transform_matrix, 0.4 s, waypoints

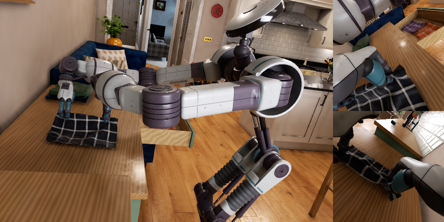R 895 -154 907, 1 1 -100, 1 100 1, 0, tips 24 53 153, 29 72 153, 4 61 154. L 702 -152 907, -1 0 -100, -1 100 0, 0, tips 21 -41 152, 30 -58 154, 10 -59 153. Base. Camera 659 1045 1436, -20 -91 -35, -98 16 15
right matrix: -1.000 0.014 0.005 0.895 0.014 1.000 0.014 -0.154 -0.005 0.014 -1.000 0.907; gripper: 0.000; thumb: 0.024 0.053 0.153; index: 0.029 0.072 0.153; middle: 0.004 0.061 0.154
left matrix: -1.000 -0.007 -0.015 0.702 -0.007 1.000 0.001 -0.152 0.015 0.001 -1.000 0.907; gripper: 0.000; thumb: 0.021 -0.041 0.152; index: 0.030 -0.058 0.154; middle: 0.010 -0.059 0.153
base: 0.000 0.000 0.000

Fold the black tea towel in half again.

right matrix: -1.000 0.014 0.005 0.894 0.014 0.997 0.075 -0.126 -0.004 0.075 -0.997 0.954; thumb: 0.026 0.088 0.135; index: 0.029 0.052 0.145; middle: 0.007 0.050 0.148
left matrix: -1.000 -0.006 -0.009 0.702 -0.007 0.999 0.038 -0.125 0.009 0.039 -0.999 0.953; thumb: 0.025 -0.076 0.137; index: 0.028 -0.037 0.143; middle: 0.007 -0.049 0.148
